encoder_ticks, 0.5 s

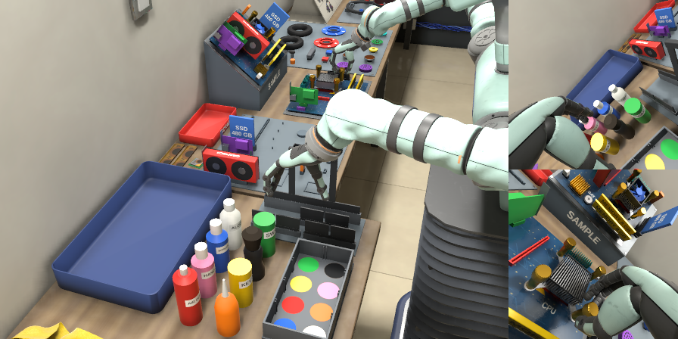R joints 72 104 -75 108 83 -48 61, 524 -459 60, -2 -1 -100, 98 -18 -1, 21, tips 13 22 104, 20 56 105, 5 56 105. L joints 69 128 -46 123 -90 66 -173, 424 407 234, -6 0 -100, -100 -1 6, 81, tips 13 10 103, 18 -89 104, 3 -90 105. Torso joints 159. Base. Camera 216 1151 841, 30 -76 -58, -94 -34 -4
2872,3229,1196,3278,2993,1505,2741,21,13,22,104,20,56,105,5,56,105,2838,3508,1520,3444,1023,2800,85,81,13,10,103,18,-89,104,3,-90,105,159,0,0,2048

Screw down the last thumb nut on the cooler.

2876,3183,1178,3037,3758,1439,1570,14,13,26,104,20,53,105,5,53,105,2838,3508,1522,3444,1023,2801,84,81,13,10,103,18,-89,104,3,-90,105,158,0,0,2048
